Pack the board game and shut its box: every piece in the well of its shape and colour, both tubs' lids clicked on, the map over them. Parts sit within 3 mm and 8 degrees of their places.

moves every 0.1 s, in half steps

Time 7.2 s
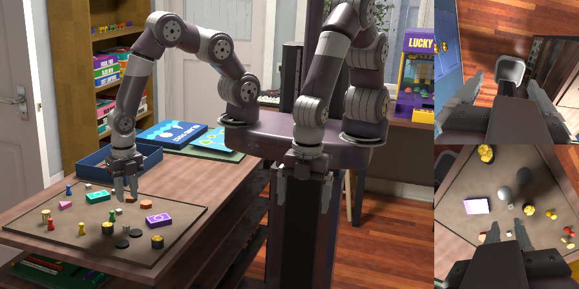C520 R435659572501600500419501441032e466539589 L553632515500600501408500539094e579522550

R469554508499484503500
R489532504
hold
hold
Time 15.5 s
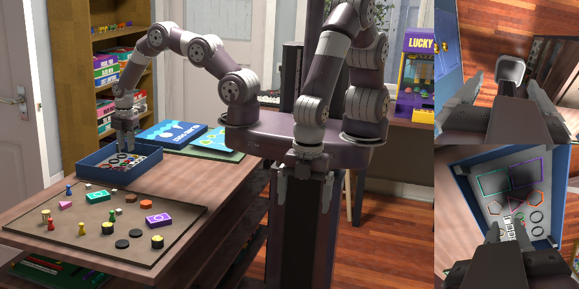C520 R415660682499600501410498544032e457553656 L553632515500600500408500539094e579522550

R450490406499522498500
R451496403498522501500
R451500403498522501500
R453502405498522501500
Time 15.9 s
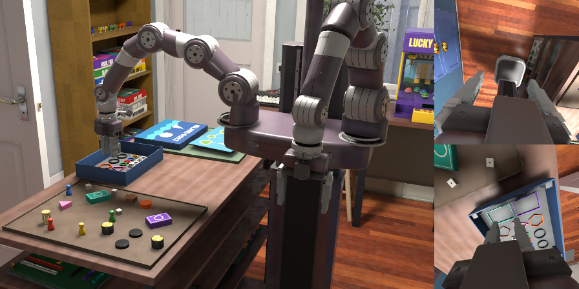C520 R404659662500600501418499557032e451553644 L553632515500600500408500539094e579522550

R453506405498522501500
R452516407499522503500
R454526413501522502500
R468534435500516500500
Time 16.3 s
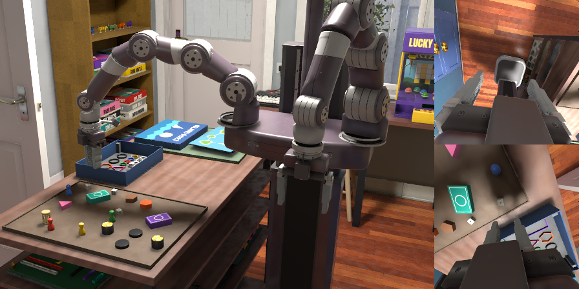C520 R394663642500600501428499570032e445559633 L553632515500600501408500539094e579522550

R483536462498510501500
R493524483
R499508496
hold
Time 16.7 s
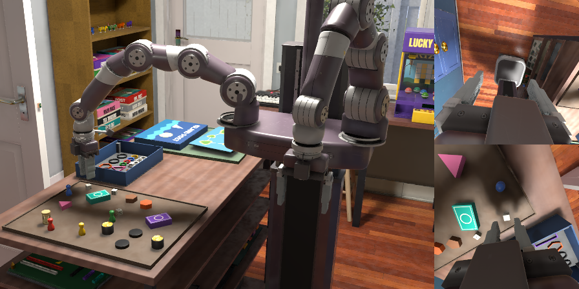C520 R391668637500600501432499573032e443564630 L553632515500600501408500539094e579522550

hold
R503510501500502500500
R503524501500506500500
R503534501
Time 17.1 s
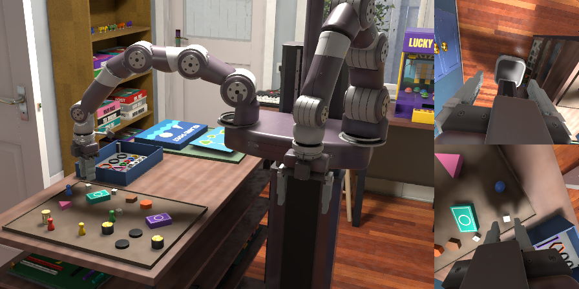C520 R391671637500600501433499574032e442566630 L553632515500600501408500539094e579522550

R503534501
R503526501
R502518499
R502510499
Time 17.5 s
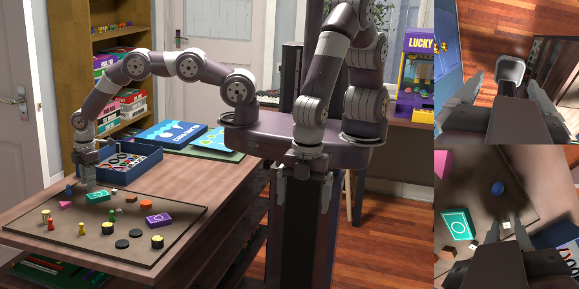C520 R391677637500600501434499575032e441571630 L553632515500600501408500539094e579522550

R503506501
hold
hold
R503498501500500500468
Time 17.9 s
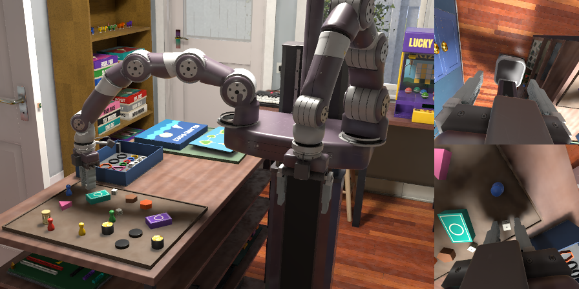C520 R391678637500600501434499575032e441572630 L553632515500600501408500539094e579522550

hold
hold
hold
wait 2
R502472499
